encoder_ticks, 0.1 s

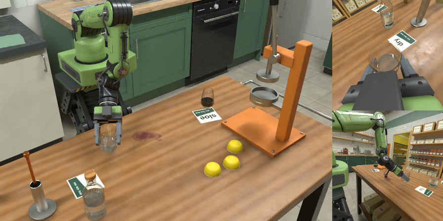R joints 3 63 -9 121 27 -50 44, 487 -193 934, 68 -46 -57, -56 -83 0, 62. Torso joints 313. Camera 1333 -601 1663, -66 52 -55, 62 79 0
2081,2761,1946,3422,2357,1480,2549,62,313

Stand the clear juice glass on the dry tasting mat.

2174,2760,1930,3320,2215,1536,2382,52,313
